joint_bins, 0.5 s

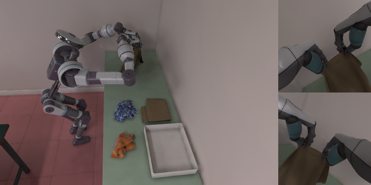R joints 125 30 -73 111 37 -86 77, 809 36 376, 45 12 -89, 89 -1 45, 0, tips 22 52 152, 30 69 155, 5 65 153. L joints 109 49 -51 107 64 -61 31, 836 141 375, 36 -29 -89, -82 36 -45, 0, tips 23 -51 151, 29 -71 154, 6 -68 153. Torso joints 348. Base. Camera 30 -1538 1371, 34 64 -69, 91 -42 6

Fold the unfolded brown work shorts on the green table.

139 136 137 140 134 128 118 0 128 128 128 128 128 128 128 128 128 140 130 133 147 114 114 155 0 128 128 128 128 128 128 128 128 128 130 128 128 128
